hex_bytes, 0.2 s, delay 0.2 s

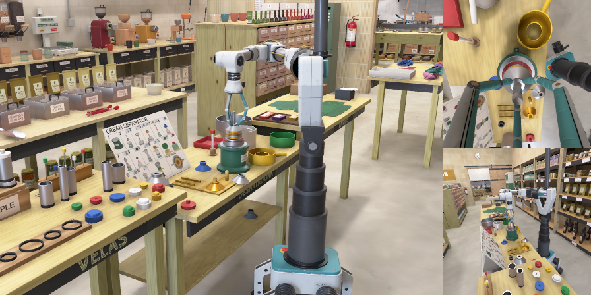R 56 550 2192, 0 100 0, 46 0 -89, 27, tips 0 -19 199, 18 10 199, -17 11 199. Base. Camera 773, 0 29 96, 100 0 0

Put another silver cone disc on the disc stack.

7FE7FD72A800800800D2B8007D380181F8127F77E580D800800800800
